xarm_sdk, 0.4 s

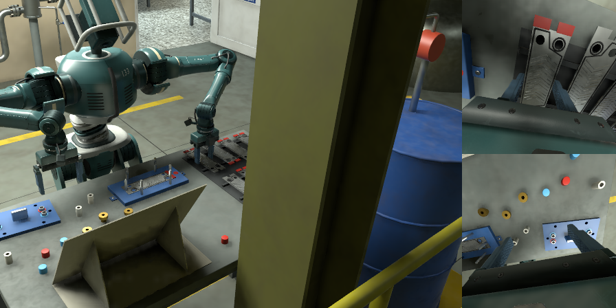R 359 -302 170, 1 0 -100, 0 -100 0, 110. L 279 309 21, -1 0 -100, -5 100 0, 58. Base. Camera 1640 -743 1041, -65 57 -50, 63 77 6
right.set_servo_cartesian([358.8, -301.9, 169.5, -179.8, -0.3, 0.0])
right.set_gripper_position(850)
left.set_servo_cartesian([279.1, 309.2, 21.0, -180.0, -0.5, -177.2])
left.set_gripper_position(444)
base.move(0.0, 0.0, 0.0)

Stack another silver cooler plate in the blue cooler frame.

right.set_servo_cartesian([358.9, -302.1, 169.3, -179.8, -0.3, 0.0])
left.set_servo_cartesian([280.2, 308.3, 68.7, -180.0, -0.5, -177.1])
left.set_gripper_position(406)
base.move(-0.2, 0.0, 0.0)
